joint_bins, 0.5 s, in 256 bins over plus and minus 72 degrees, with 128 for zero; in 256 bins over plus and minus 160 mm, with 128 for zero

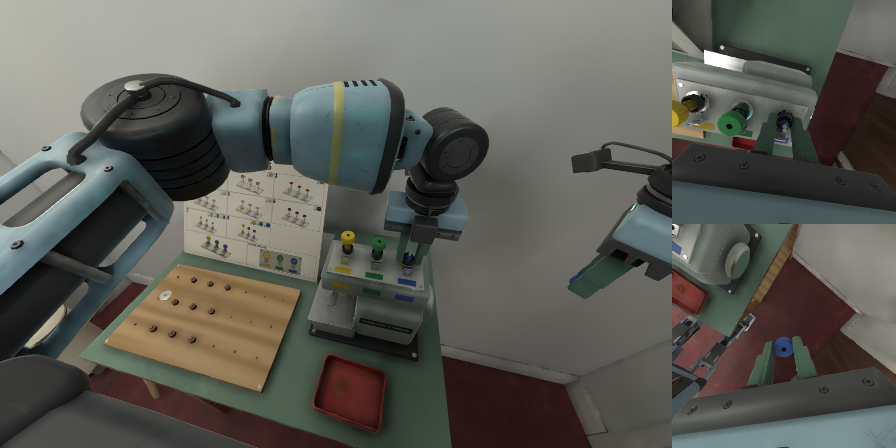R joints 125 55 -74 113 102 -108 -167, 448 -267 252, 1 0 -100, 75 -66 0, 25. L joints 135 3 -100 80 108 -85 75, 498 -51 188, 0 0 -100, 0 -100 0, 21. Torso joints 386. Base. Head 13 41. Camera 204 19 505, 73 17 -66, 23 -97 0

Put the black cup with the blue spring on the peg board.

128 128 128 128 128 128 128 43 130 120 126 119 129 117 126 42 128 128 128 128 128 128
